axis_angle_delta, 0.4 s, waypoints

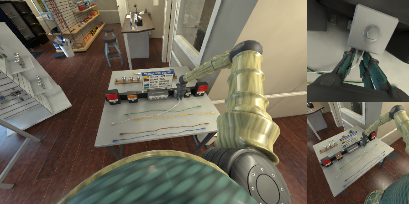R 714 -619 52, 0 0 -100, -30 -95 0, 22. Base. Camera 122 -35 842, 61 -29 -74, -43 -90 0

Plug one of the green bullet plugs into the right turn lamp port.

position: -0.9 -0.5 1.9; rotation: -0.12 -0.41 -0.90 1.1
base: 0.0 0.0 0.0
